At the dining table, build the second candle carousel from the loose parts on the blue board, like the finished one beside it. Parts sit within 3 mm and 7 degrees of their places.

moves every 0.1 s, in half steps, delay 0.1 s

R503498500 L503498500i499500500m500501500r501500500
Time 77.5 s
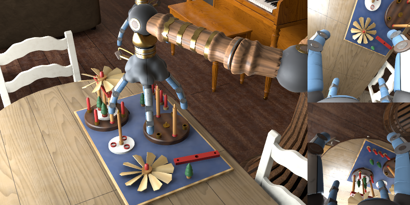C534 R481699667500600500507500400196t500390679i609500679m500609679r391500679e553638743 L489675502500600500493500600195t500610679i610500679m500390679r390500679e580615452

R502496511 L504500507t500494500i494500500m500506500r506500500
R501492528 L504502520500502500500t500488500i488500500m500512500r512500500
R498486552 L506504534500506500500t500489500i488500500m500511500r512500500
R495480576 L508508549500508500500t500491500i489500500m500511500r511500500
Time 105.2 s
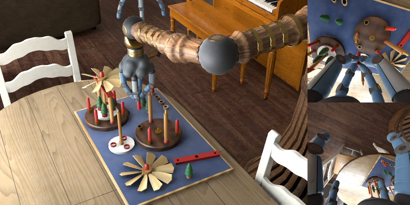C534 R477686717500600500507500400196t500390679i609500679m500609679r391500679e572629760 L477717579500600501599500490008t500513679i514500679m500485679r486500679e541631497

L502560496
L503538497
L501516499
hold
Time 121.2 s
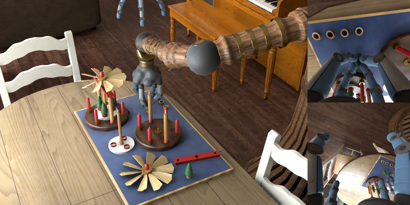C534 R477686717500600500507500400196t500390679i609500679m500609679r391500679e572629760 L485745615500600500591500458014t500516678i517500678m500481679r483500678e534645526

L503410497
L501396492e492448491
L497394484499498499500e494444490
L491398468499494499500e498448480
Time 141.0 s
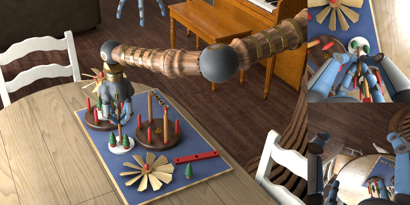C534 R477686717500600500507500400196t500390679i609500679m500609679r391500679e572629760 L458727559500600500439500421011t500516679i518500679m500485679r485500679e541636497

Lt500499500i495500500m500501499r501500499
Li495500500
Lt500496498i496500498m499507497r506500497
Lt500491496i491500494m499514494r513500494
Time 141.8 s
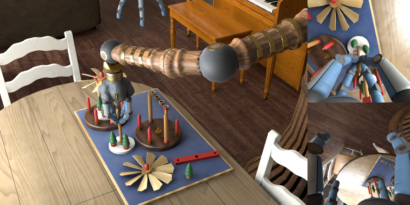C534 R477686717500600500507500400196t500390679i609500679m500609679r391500679e572629760 L458726559500600500439500421006t500514679i514500679m501488680r488500679e541636497

L503436497500512500500
L508420501500520500500t500489494i487499492m499516491r515500491e497458497
L521408506500526500500t500488493i485499491m499517489r517500490e499450493
L537404512500528500500t500487492i483499490m499519488r518500489e504452486
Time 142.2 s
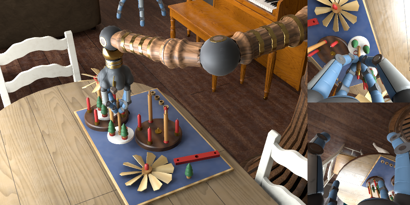C534 R477686717500600500507500400196t500390679i609500679m500609679r391500679e572629760 L459712559500600500430500428006t500514679i514500679m501488680r488500679e541629495

L553412517500528500500e507454481
L564420521501528499500r518501489e510460481
L571424523500528497500e511464482
L575428525500530497500e509464486
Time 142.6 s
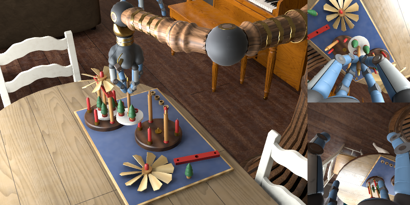C534 R477686717500600500507500400196t500390679i609500679m500609679r391500679e572629760 L471693564499600500417499445006t500513679i514500678m501488679r488500679e544618489

L573432526500530497500e509464489
L569440524501526499500
L564456521501522499500
L556484518500518497500
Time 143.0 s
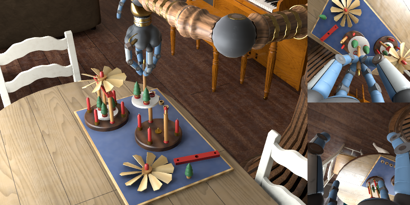C534 R477686717500600500507500400196t500390679i609500679m500609679r391500679e572629760 L486679569499600500407499464006t500513679i514500678m501488679r488500679e548609484

L543516515500516497500
L531550510500518497500e497528500
L521576506501522499500e497538500
L513590502500526500500m498519489
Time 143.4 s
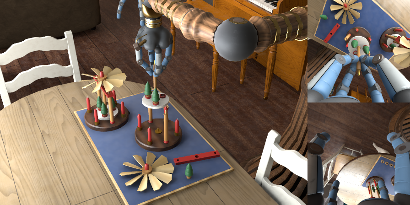C534 R477686717500600500507500400196t500390679i609500679m500609679r391500679e572629760 L494685572500600500403500477006t500513679i514500678m501488679r488500679e549611483

L507596499500528500500
L504590499500524500500e495552507
L504578499501514501500e498540504
L501556499501506501500e500532503
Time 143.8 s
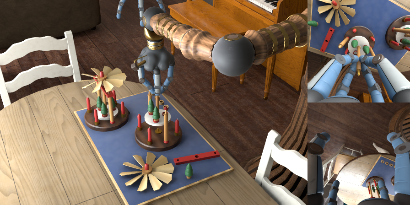C534 R477686717500600500507500400196t500390679i609500679m500609679r391500679e572629760 L495706573501600500400501496006t500513679i514500678m501488679r488500679e548622483

L503536497
L503520497
hold
hold
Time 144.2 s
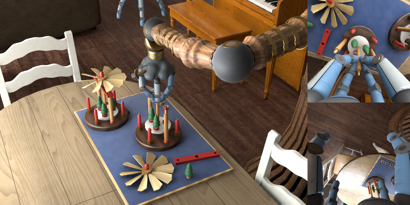C534 R477686717500600500507500400196t500390679i609500679m500609679r391500679e572629760 L495714573500600500400500497006t500513679i514500678m501488679r488500679e548628483

hold
L503500500500494500500
L503504500501488499500
L501504499504486499500
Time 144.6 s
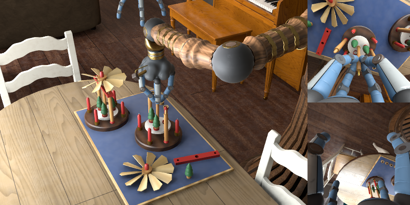C534 R477686717500600500507500400196t500390679i609500679m500609679r391500679e572629760 L495714573500600500400500494006t500513679i514500678m501488679r488500679e548628483

L501504499504488499500
L501506499501492499500
L501510499
L503514500
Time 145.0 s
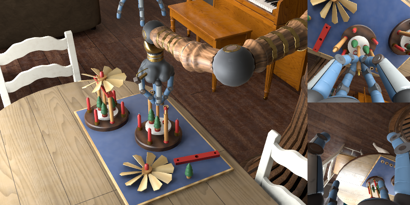C534 R477686717500600500507500400196t500390679i609500679m500609679r391500679e572629760 L495716573501600502401502486006t500513679i514500678m501488679r488500679e549630483

L504518499
L503520497m497519488r518502489
L503518497
L501510499
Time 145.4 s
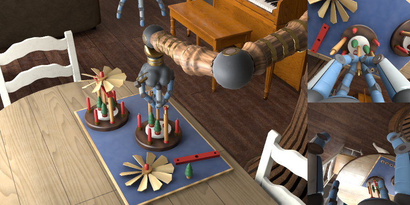C534 R477686717500600500507500400196t500390679i609500679m500609679r391500679e572629760 L495720573502600502401502486006t500513679i514500678m501488679r488500679e549633483

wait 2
Lt500490495i488499493m498514492r513501493
Lt500497499i496500498m499505498r505500498
Lt500501500i501500500m500499500r499500500
Lt500501500i501500500m500499500r499500500
Lt500502499i502500499m500498499r498500499
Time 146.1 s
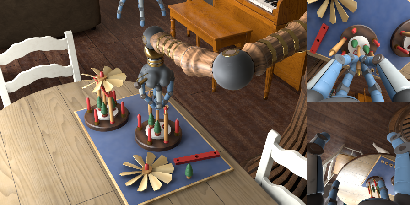C534 R477686717500600500507500400196t500390679i609500679m500609679r391500679e572629760 L495721573501600502401502486008t500515680i515500679m501487680r487500680e549633484

Lt500502499i502500499m500498499r498500499
Lt500506499i506500499m500493499r493500499
Lt500510500i511500501m500488500r488500500
Lt500515500i516500501m500484500r484500500
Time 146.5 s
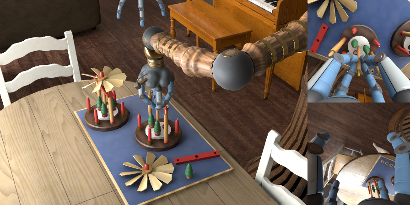C534 R477686717500600500507500400196t500390679i609500679m500609679r391500679e572629760 L495721573501600502401502486014t500518678i517500678m501484679r484500678e549634484

Lt500511500i511500501
Lt500506500
hold
L503496497
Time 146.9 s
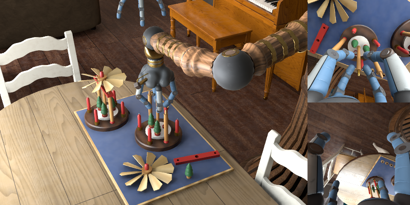C534 R477686717500600500507500400196t500390679i609500679m500609679r391500679e572629760 L495721573501600502401502486042t500532678i531500679m501469679r469500678e549634484

L503480497
L503460497e496474501
L503434495
L504414489500496500500
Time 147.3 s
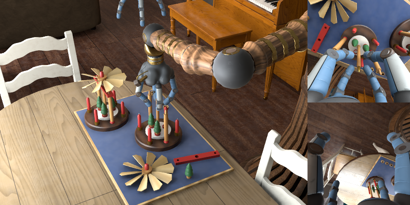C534 R477686717500600500507500400196t500390679i609500679m500609679r391500679e572629760 L495717573501600502401502486044t500532679i531500679m501468679r468500678e549631483

L503406473500490500500e511450479
L504414456500486500500
L507446435500478500500
L508480418499470499500
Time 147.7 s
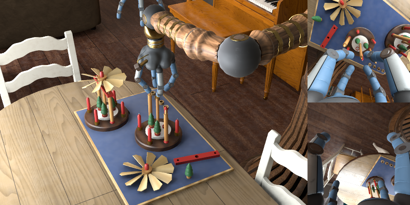C534 R477686717500600500507500400196t500390679i609500679m500609679r391500679e572629760 L496698568500600502402501480044t500532679i531500679m501468679r468500678e552620478

L511514407499466499500e544504448
L514534405500466500500e552512447
L524544404500466500500e557520444
L536546407499464499500
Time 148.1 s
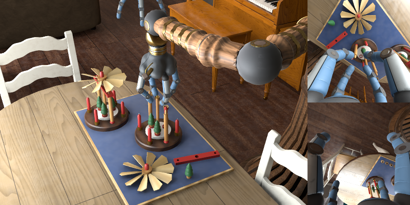C534 R477686717500600500507500400196t500390679i609500679m500609679r391500679e572629760 L498699549500600502410501457044t500532679i531500679m501468679r468500678e563620465

L545544412497464500500
L555542417497466500500
L563548423500466500500
L565552429500466500500e573526459
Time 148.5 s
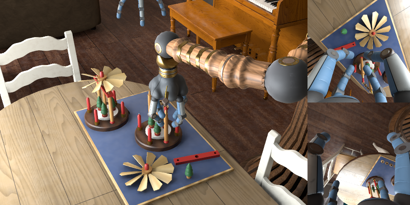C534 R477686717500600500507500400196t500390679i609500679m500609679r391500679e572630760 L507709529500600501425500434044t500532679i531500679m501468679r468500678e578626453

L561560439497468500500e563524469
L553572448497474500500
L539582466499482499500
L521578479500490500500
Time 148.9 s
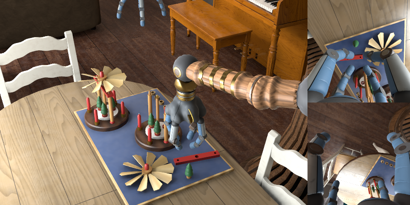C534 R478686717500600500507500400196t500390679i609500679m500609679r391500679e572629760 L520723515499600500442500418044t500532679i531500679m501468679r468500678e594633444

L510562491500496500500
L506540498
L503518500
hold
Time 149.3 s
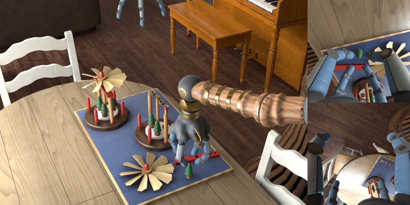C534 R477686717500600500507500400196t500390679i609500679m500609679r391500679e572629760 L522737513500600501446501416044t500532679i531500679m501468679r468500678e598641444

hold
L501516499t500498500i497500500m499503500r502500500
L500534500t500496500i495500500m499505500r504500500e488512508
L501538501t500496500e490518509
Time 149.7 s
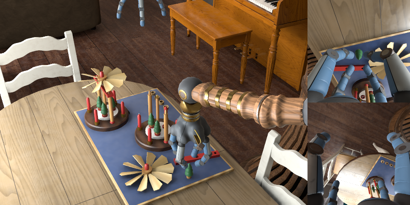C534 R477686717500600500507500400196t500390679i609500679m500609679r391500679e572629760 L522739513500600500446500416043t500532679i531500679m500469679r469500678e598642445

L503532500t500496500i495500500m500505500r504500500e494520508
L503518500t500496500i495500500m500505500r504500500
Lt500496500i495500500m500505500r504500500
L501498499t500496500i495500500m500505500r504500500
